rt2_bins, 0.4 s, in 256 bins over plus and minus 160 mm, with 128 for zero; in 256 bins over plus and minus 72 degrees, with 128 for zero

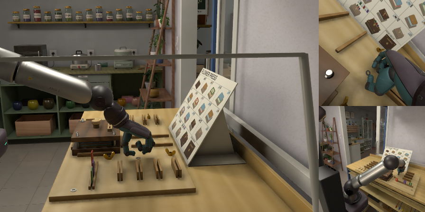R 656 -158 24, 2 0 -100, 98 22 2, 11, tips 17 28 107, 18 66 108, 6 43 74, -10 41 66, -22 40 59. Base. Camera 615 -1172 427, 10 97 -23, 99 -11 -1

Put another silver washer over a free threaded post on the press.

0 127 129 122 128 128 128 226 128 128 128 128 128 128 128 128 128 128 128 128 129 127 129 128 128 128
